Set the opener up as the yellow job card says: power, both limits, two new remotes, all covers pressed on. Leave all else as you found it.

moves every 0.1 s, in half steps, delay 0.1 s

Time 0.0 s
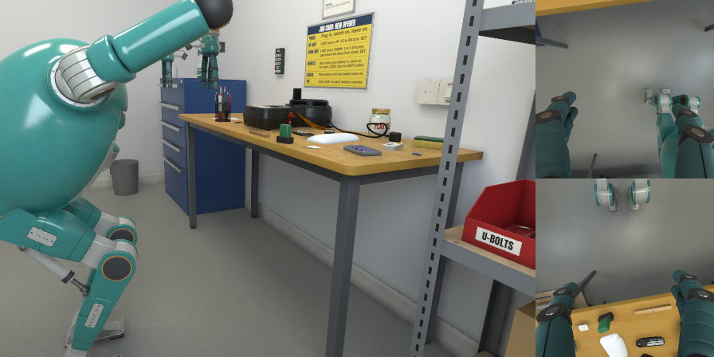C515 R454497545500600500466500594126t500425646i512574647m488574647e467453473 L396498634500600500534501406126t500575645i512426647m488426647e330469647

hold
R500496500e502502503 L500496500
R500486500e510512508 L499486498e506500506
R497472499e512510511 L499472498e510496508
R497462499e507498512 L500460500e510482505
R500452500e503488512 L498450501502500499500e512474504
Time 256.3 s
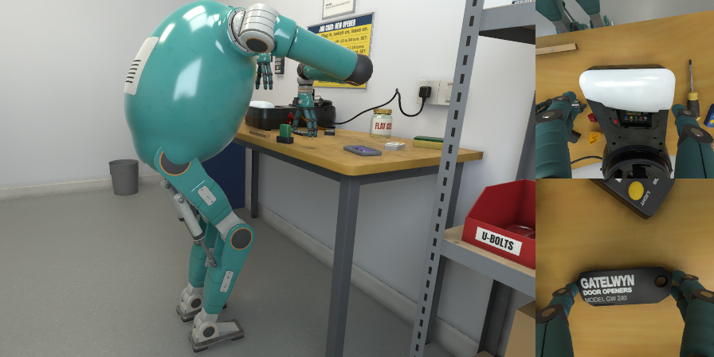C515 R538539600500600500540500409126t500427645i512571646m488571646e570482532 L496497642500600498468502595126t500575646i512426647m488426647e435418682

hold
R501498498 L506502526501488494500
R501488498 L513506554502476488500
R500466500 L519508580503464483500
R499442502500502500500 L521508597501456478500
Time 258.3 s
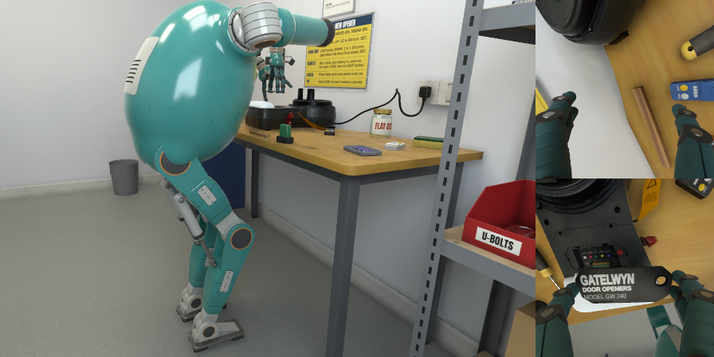C515 R506500645500600500528500404125t500429645i512571646m488569647e539450582 L516505725555582513417555508126t500575646i512426647m488426647e419432689

R476530534
R492524514
R501510503503500499500
R500500500
hold
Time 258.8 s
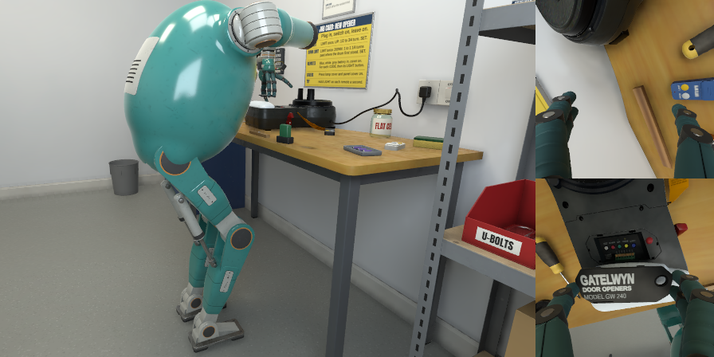C515 R501505652500600500527500404125t500429645i512571646m488569647e534452585 L516505725555582513417555508126t500575646i512426647m488426647e419432688

hold
hold
R518510505500498500500
R534520513499496502500
R546528517499494502500
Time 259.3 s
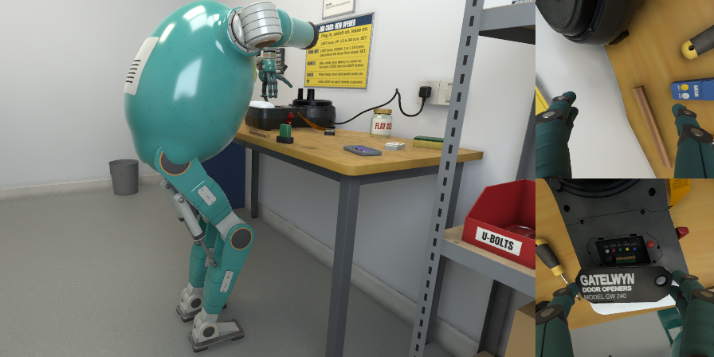C515 R504507653500600500529500404125t500429645i512571646m488569647e534453584 L516505725555582513417555508126t500575646i512426647m488426647e419432688

R546530517499492502500
R535530511
R521528507500496500500
R509524505t500510503i500489503m500493502
R502518501t500507502i500492502m500495501
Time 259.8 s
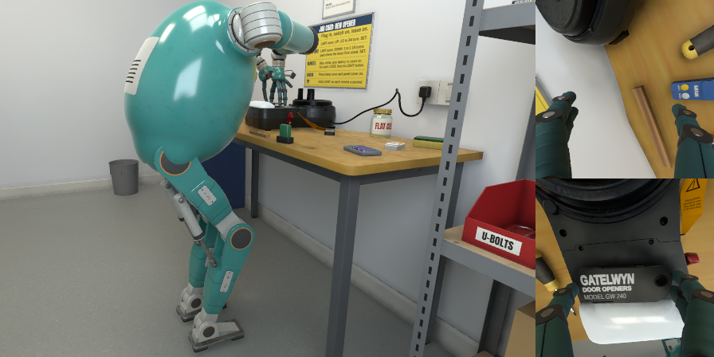C515 R512514656499600499533500406125t500429645i512571646m488569647e534457585 L516505725555582513417555508126t500575646i512426647m488426647e419432688

Rt500503501i500497501m500498501
Rt500499500i500501500m500501500
Rt500498500i500503500m500503500
R500502500t500497500m500503500
hold
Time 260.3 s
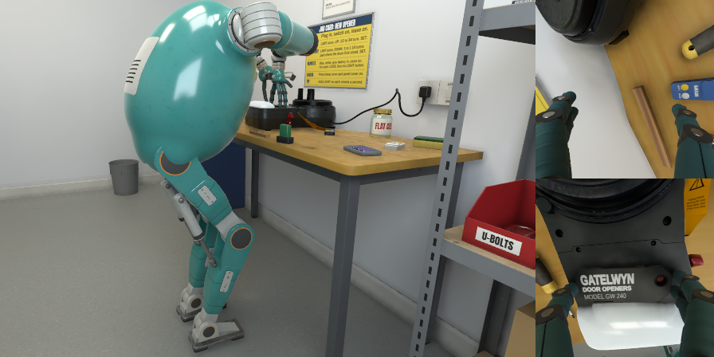C515 R512515656499600499533500406126t500426645i512574646m488572647e534457585 L516505725555582513417555508126t500575646i512426647m488426647e419432688

Ri500501500m500502500
hold
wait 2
R502486497
R504472489
R511476469
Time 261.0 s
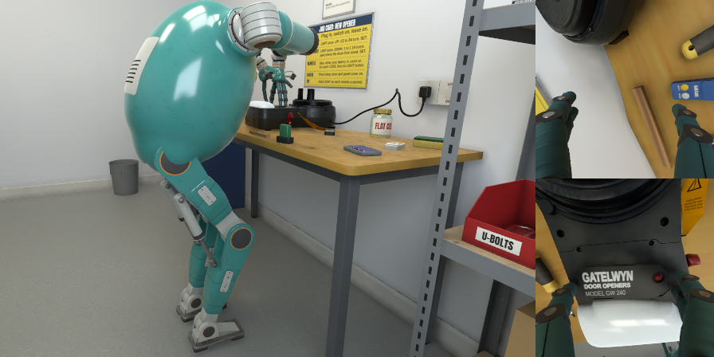C515 R513512655499600499533500406126t500424645i512575646m488574647e535456584 L516505725555582513417555508126t500575646i512426647m488426647e419432689

R520490449i500499500
R524498438501500498500
R523500439
R517508454
R510516471
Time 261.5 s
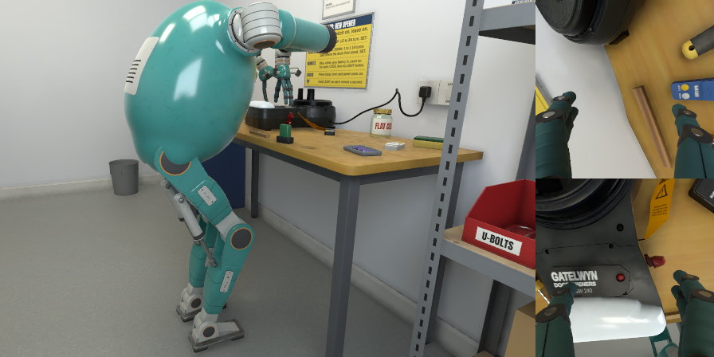C515 R518511641500600501533500406126t500424645i512574646m488574647e550456573 L516505725555582513417555508126t500575646i512426647m488426647e419432688

R503520486
R502520497
R500520500
R500524500t500501501
R500530500
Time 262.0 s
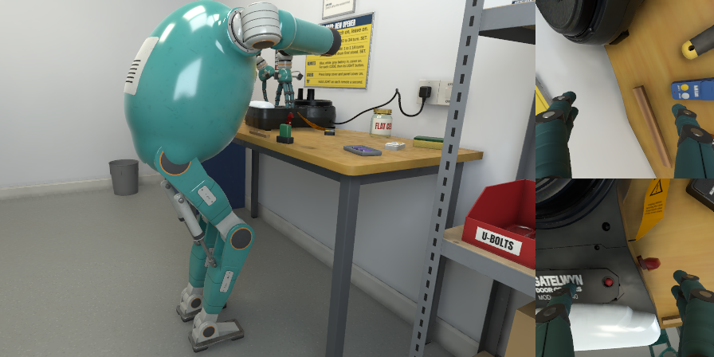C515 R519515639500600502533502406126t500423644i512574646m488574647e552458571 L516505725555582513417555508126t500575646i512426647m488426647e419432688

R500534500
R500532500t500503502
Rt500504502
Rt500505502
Rt500505502
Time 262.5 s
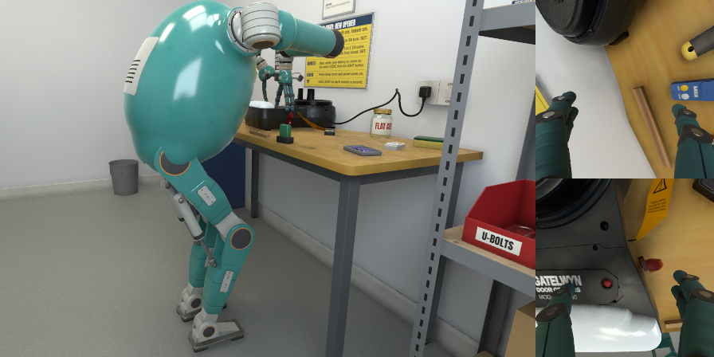C515 R519516639498600506533507406126t500423644i512574646m488574647e554460569 L516505724555582513417555508126t500575646i512426647m488426647e419432688

Rt500506502
hold
R499524502t500506503 L500506504
R499506502 L500522504
R500488500t500507503 L499540506
R499472502 L499548506
R500460500t500505502 L499544502
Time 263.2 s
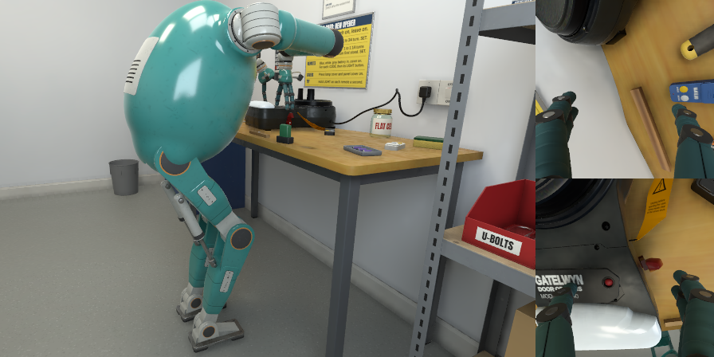C515 R519514639499600503533503406126t500427646i512574646m488574647e552458571 L515511726555582513417555508126t500575646i512426647m488426647e422433689

R500444500t500499500 L498526499
R500432500t500496499 L498510499
R500438500t500496498
R500454500
R500476500
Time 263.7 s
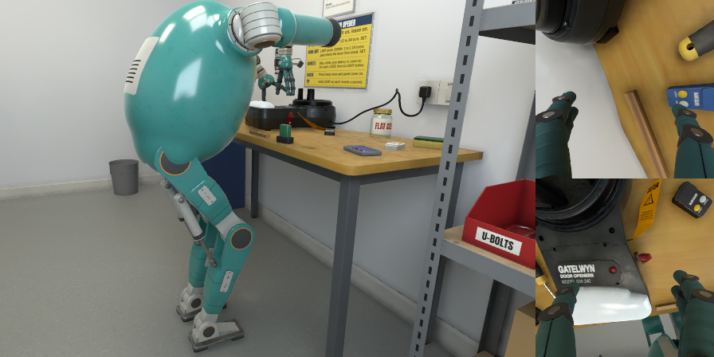C515 R519500639500600500533500406126t500426646i512574646m488574647e551450572 L515515725555582513417555508126t500575646i512426647m488426647e423433689

hold
hold
hold
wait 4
L500516500
L501532498
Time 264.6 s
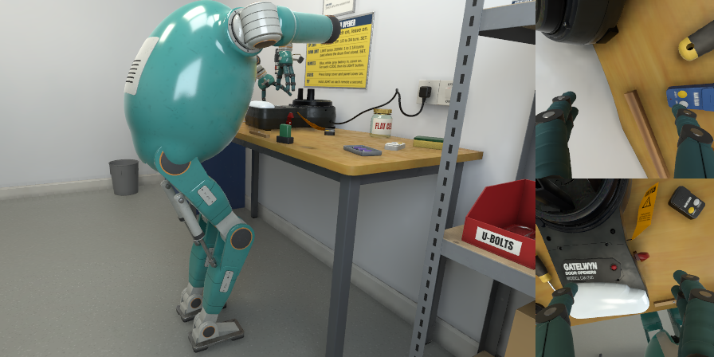C515 R519497639500600500533500406126t500425645i512574646m488574647e551448572 L515516725555582513417555508126t500575646i512426647m488426647e423433689

L501540498
L499538497
L498530499
L500520500
L500512500
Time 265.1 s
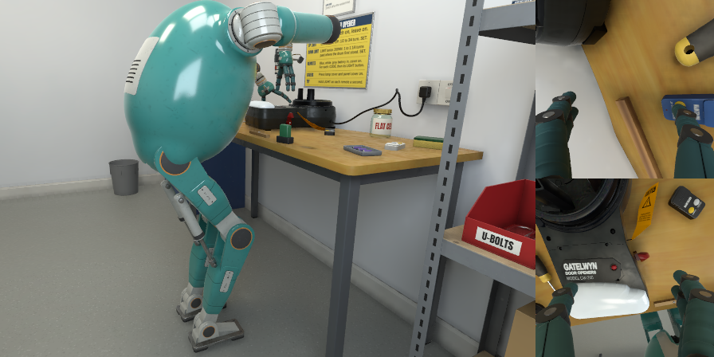C515 R518497639500600500533500406126t500425645i512574646m488574647e551448572 L515525725555582513417555508126t500576645i512426647m488426647e428435690

hold
L500508500
L500508500499500497500
hold
Lt500499500
hold
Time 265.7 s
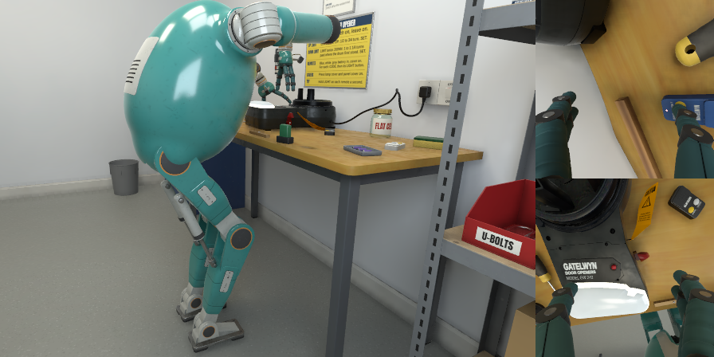C515 R518497639500600500533500406126t500425645i512574646m488574647e551448572 L515525725554583513416554508126t500575645i512426647m488426647e428435690

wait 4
L500504500
L500492500
L500480500
L499482497
R498500499
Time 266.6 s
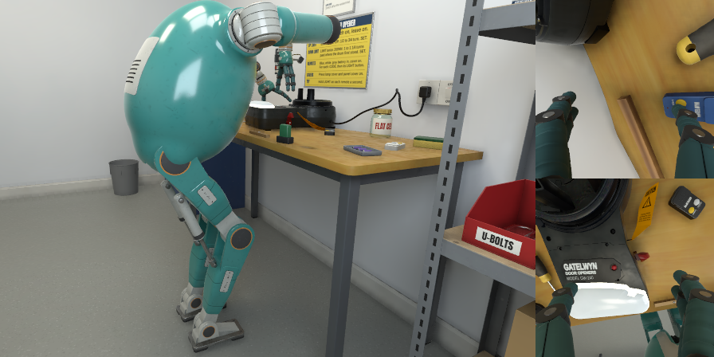C515 R519497639500600500533500406126t500425645i512574646m488574647e551448572 L515522725555582513417555508126t500575645i512426647m488426647e426434690

hold
hold
R516506479501518503500 L497472501500500504500
R535510455502536504500 L491444500499500511500
R553516431501552505500 L470424492496500516500
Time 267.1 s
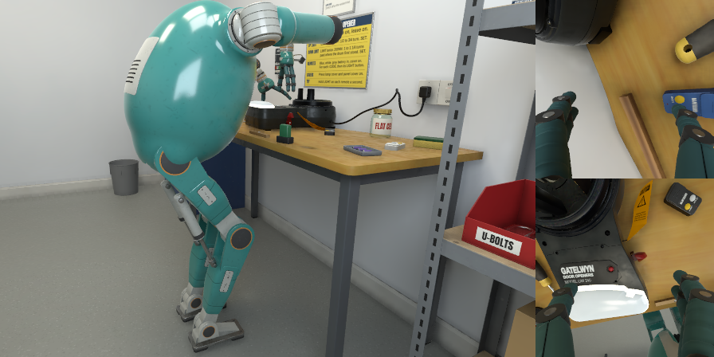C515 R522498634499600501521501402126t500425645i512574646m488574647e556450567 L514516725553584513415552508126t500575645i512426647m488426647e424433689

R563520418502562508500 L448420486495500520500
R568520412501568510500 L445428487496500519500
R568520412499568511500 L458446490498500512500
R567520414499568511500 L476472493
R568520412499570511500 L492492498
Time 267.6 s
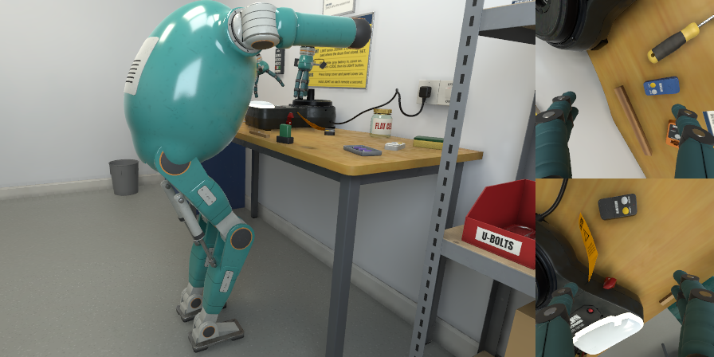C515 R540504611492600505460501408126t500425645i512574646m488574647e572455539 L503500722542590510409541506126t500575645i512426647m488426647e411435688

R569520411496570511500 L500500500499500502500
R568522412495568513500
R567520414495568513500
R568520412495568513500
R569520411492568514500
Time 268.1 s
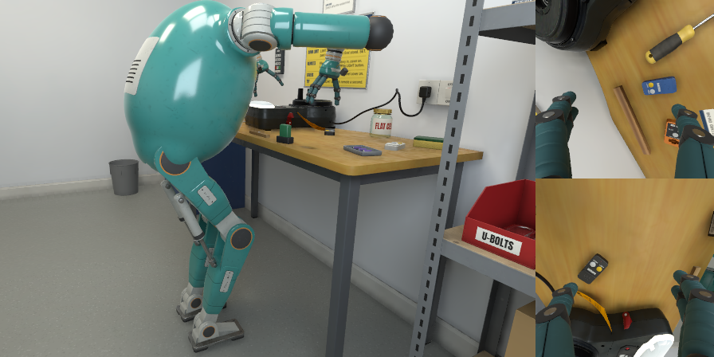C515 R557508590485598509416492447126t500425645i512574646m488574647e576458514 L503500722541591510409541506126t500575645i512426647m488426647e411434688

R568520412492566514500
R567520414491566516500
R567520414491566516500
R567520414489566515500
R567520411488564516500
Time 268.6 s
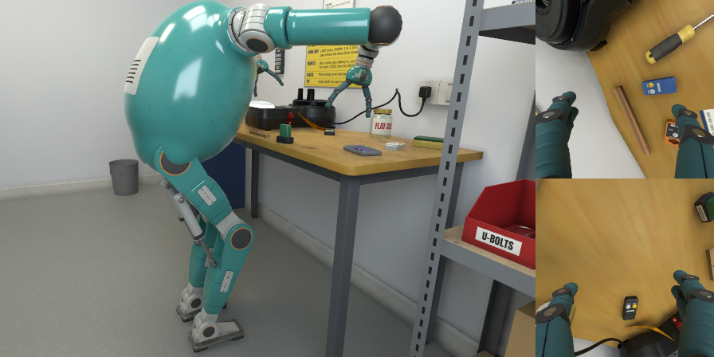C515 R575514566478597513403477508126t500425645i512574646m488574647e571458487 L503500722541591510409541506126t500575645i512426647m488426647e411434688

R567520411488558516500
R566520416490548513500
R554518430494528506500
R542512446
R523506472
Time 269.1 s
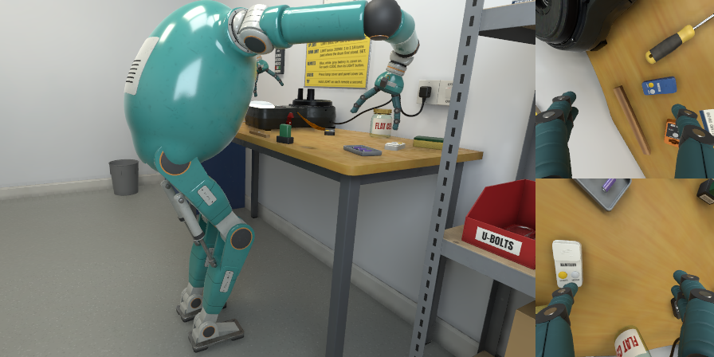C515 R592519545473595516418469549126t500425645i512574646m488574647e566456474 L503500722541591510409541506126t500575645i512426647m488426647e411434688

hold
hold
R500500500
R500502500
R500516500
R500532500
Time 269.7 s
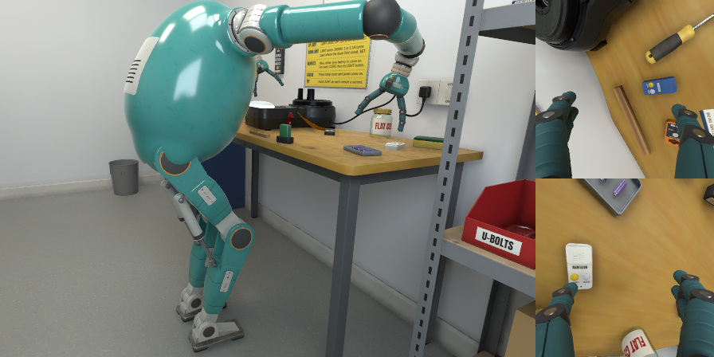C515 R594520542474595516418469548126t500425645i512574646m488574647e565456473 L503500722541591510409541506126t500575645i512426647m488426647e411434688

R502538501
R502536501
R500530500
R500520500
R500512500
